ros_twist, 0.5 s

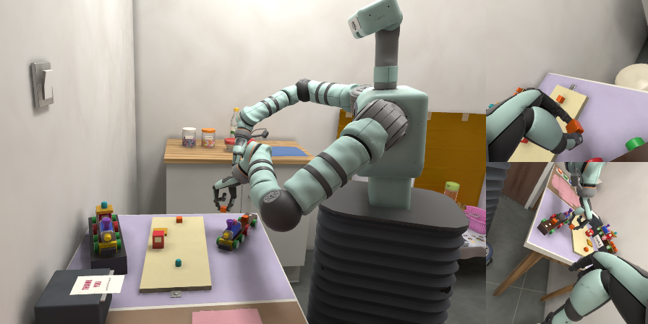R 489 -143 113, 0 -2 -100, 11 99 -2, 61, tips 13 -11 103, 13 89 104, 6 36 62. L 459 134 71, 1 0 -100, -100 -9 -1, 7, tips 13 -24 104, 13 -51 105, 6 -37 55. Base. Camera 145 1145 517, 24 -93 -27, -96 -26 5

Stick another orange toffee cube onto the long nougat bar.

right_twist: {linear: {x: 0.000, y: -0.001, z: 0.000}, angular: {x: 0.00, y: 0.00, z: 0.00}}
right_gripper: {position: 0.061}
right_thumb: {thumb_x: 0.000, thumb_y: 0.000, thumb_z: 0.000}
right_index: {index_x: 0.000, index_y: 0.000, index_z: 0.000}
right_middle: {middle_x: 0.000, middle_y: 0.000, middle_z: 0.000}
left_twist: {linear: {x: -0.123, y: -0.083, z: -0.030}, angular: {x: 0.00, y: 0.00, z: -0.35}}
left_gripper: {position: 0.000}
left_thumb: {thumb_x: 0.000, thumb_y: 0.000, thumb_z: 0.000}
left_index: {index_x: 0.000, index_y: 0.000, index_z: 0.000}
left_middle: {middle_x: 0.000, middle_y: 0.000, middle_z: 0.000}
cmd_vel: {linear: {x: 0.000, y: 0.000}, angular: {z: 0.000}}
